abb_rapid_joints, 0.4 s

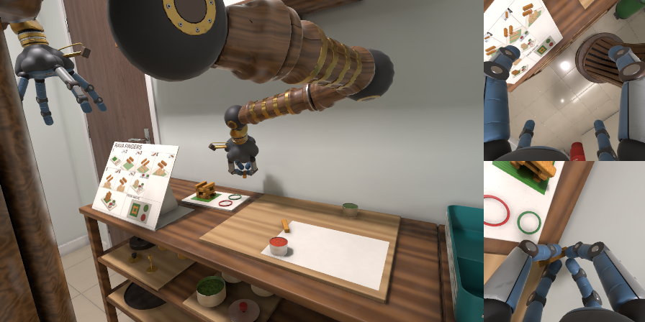R joints 40 84 -104 108 44 -62 114, 798 -101 130, 59 12 -80, 70 -57 43, 17, tips 0 -21 178, 16 0 176, 0 16 176, -21 1 178. L joints 83 92 -54 147 120 -96 145, 367 281 404, 9 -16 -98, -25 -96 14, 195, tips 0 110 179, 110 0 179, 0 -110 179, -110 0 179. Torso joints 324. Camera -201 -402 411, 93 29 -23, 28 -96 -6
T_ROB_R: MoveAbsJ [40.4,84.1,-103.8,107.7,44.4,-61.6,114.5], vmax, fine, tool0;
T_ROB_R: g_MoveTo 17.4;
T_ROB_R: Set_thumb [0.0,-20.6,178.3];
T_ROB_R: Set_index [15.5,-0.1,175.8];
T_ROB_R: Set_middle [0.1,16.4,175.6];
T_ROB_R: Set_ring [-21.2,1.2,178.1];
T_ROB_L: MoveAbsJ [83.1,92.5,-54.0,147.2,120.5,-95.6,145.4], vmax, fine, tool0;
T_ROB_L: g_MoveTo 195.4;
T_ROB_L: Set_thumb [0.0,109.8,178.8];
T_ROB_L: Set_index [109.8,0.0,178.8];
T_ROB_L: Set_middle [0.0,-109.8,178.8];
T_ROB_L: Set_ring [-109.8,0.0,178.8];
Set_torso [324.2];

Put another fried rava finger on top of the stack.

T_ROB_R: MoveAbsJ [39.2,86.7,-104.2,105.3,53.7,-50.3,96.7], vmax, fine, tool0;
T_ROB_R: g_MoveTo 18.9;
T_ROB_R: Set_thumb [0.0,-18.8,177.4];
T_ROB_R: Set_index [17.8,-0.1,176.3];
T_ROB_R: Set_middle [0.1,19.2,177.3];
T_ROB_R: Set_ring [-19.4,-1.8,177.1];
